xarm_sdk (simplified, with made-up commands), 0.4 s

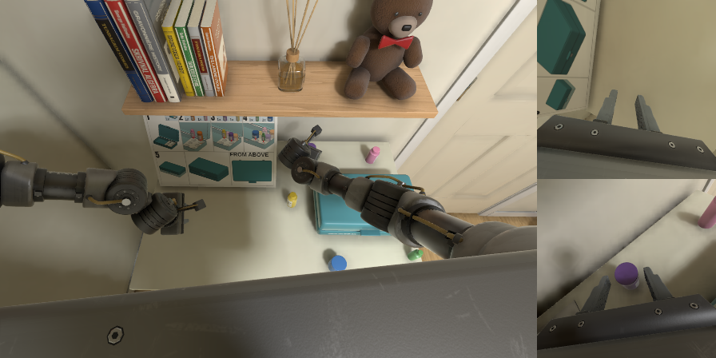R 655 -212 864, 57 -42 -71, -60 -80 0, 59. L 435 221 886, 37 -4 -93, -93 7 -37, 32. Base. Head -6 60. Camera 116 -6 1618, 49 -5 -87, -10 -99 0
right.set_servo_cartesian([654.8, -211.6, 864.1, -179.9, -45.0, -36.6])
right.set_gripper_position(456)
left.set_servo_cartesian([435.5, 221.3, 885.8, -158.3, -0.6, -94.3])
left.set_gripper_position(249)
base.move(0.0, 0.0, 0.0)
head.move(-5.8, 60.3)

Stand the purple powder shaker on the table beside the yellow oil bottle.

right.set_servo_cartesian([663.1, -216.8, 854.0, -179.8, -45.0, -36.5])
left.set_servo_cartesian([435.5, 221.2, 885.7, -158.3, -0.6, -94.3])
base.move(0.1, 0.0, 0.0)
